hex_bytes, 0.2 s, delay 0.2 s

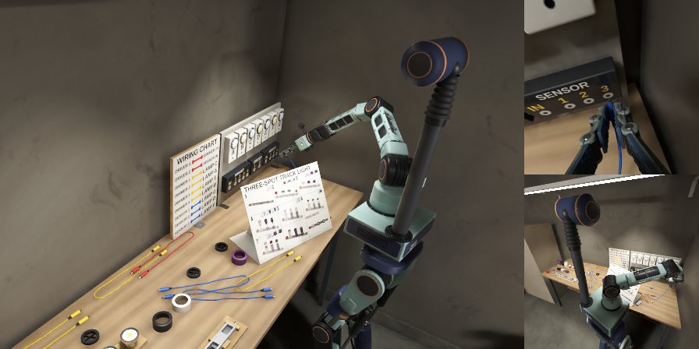R 213 930 1962, -62 70 36, 50 0 86, 10. Base. Camera 1036, 5 48 88, 99 -10 0

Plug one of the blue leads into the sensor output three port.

81F7FA81B800800800F53800800800
